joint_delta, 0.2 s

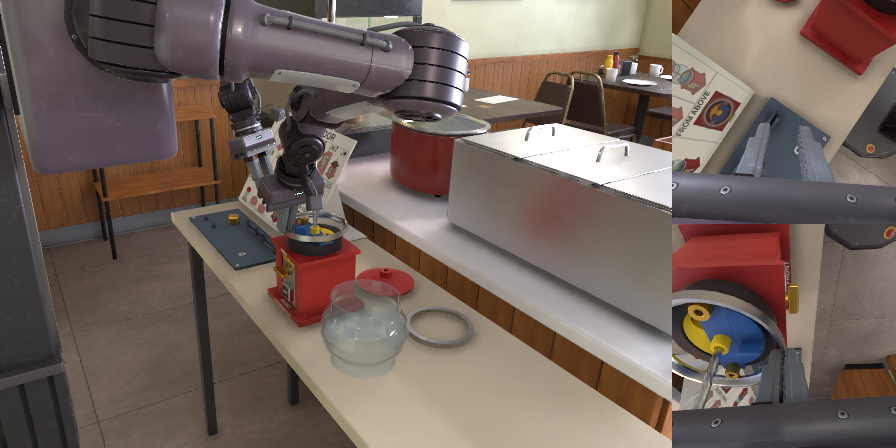R joints 80 23 -106 110 -47 -14 77, 362 74 188, 4 44 -90, -100 -2 -5, 2. L joints 97 79 -123 109 -48 4 -122, 430 317 185, 17 -30 -94, -87 -49 0, 27. Torso joints 877. Base. Camera -65 -845 618, 47 79 -39, 86 -50 1

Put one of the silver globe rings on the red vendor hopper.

R492498495492507496491498 B500500500
